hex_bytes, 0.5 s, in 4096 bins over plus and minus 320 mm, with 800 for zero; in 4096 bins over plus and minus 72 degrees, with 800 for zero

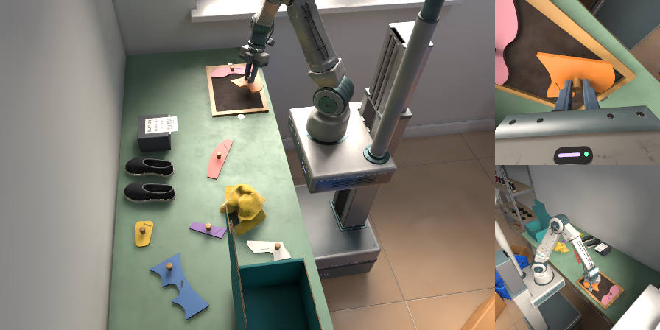R 23 1063 1351, -19 95 -25, 78 -1 -63, 17. Base. Camera 1936, 1 77 64, 100 -1 0

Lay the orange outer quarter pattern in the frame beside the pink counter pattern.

8F36F78478DE807A91FFF800800800
